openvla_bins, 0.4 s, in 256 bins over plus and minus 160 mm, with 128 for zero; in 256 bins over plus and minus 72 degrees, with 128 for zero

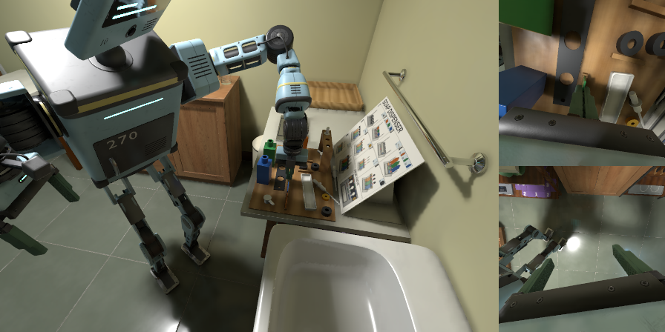R -369 103 445, 17 74 65, 8 64 -76, 110. L 155 38 911, 2 77 64, 98 12 -17, 2. Base. Camera 657, -1 -77 -64

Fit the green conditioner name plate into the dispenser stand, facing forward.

128 128 128 128 128 128 255 129 119 124 128 128 128 0 128 128 128
